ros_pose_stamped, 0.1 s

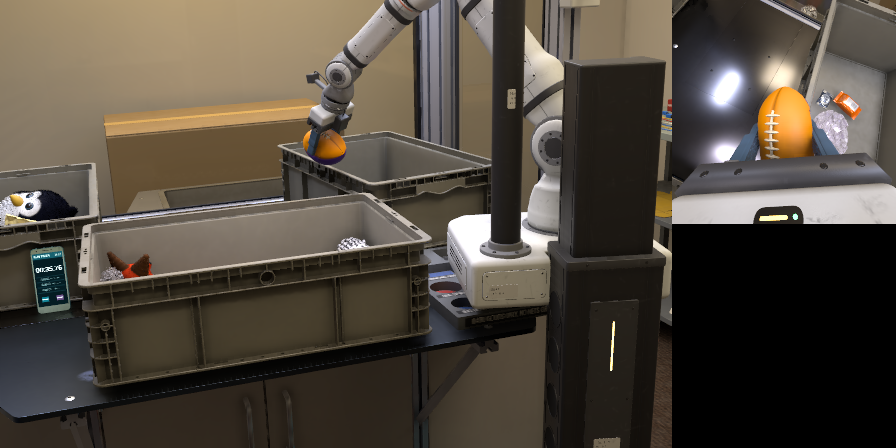R 542 461 259, 45 26 -85, 70 -70 16, 62. Base. Camera -1403 472 626, 96 -2 -28, -3 -100 -5
pose: {position: {x: 0.5418, y: 0.4614, z: 0.2592}, orientation: {x: -0.882, y: -0.386, z: -0.271, w: 0.030}}
gripper: {position: 0.0622}
base: {forward: 0.0000, left: 0.0000, turn_left: 0.000}

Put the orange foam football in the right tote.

pose: {position: {x: 0.5926, y: 0.4292, z: 0.2595}, orientation: {x: -0.891, y: -0.346, z: -0.294, w: 0.027}}
gripper: {position: 0.0570}
base: {forward: 0.0001, left: 0.0000, turn_left: 0.000}
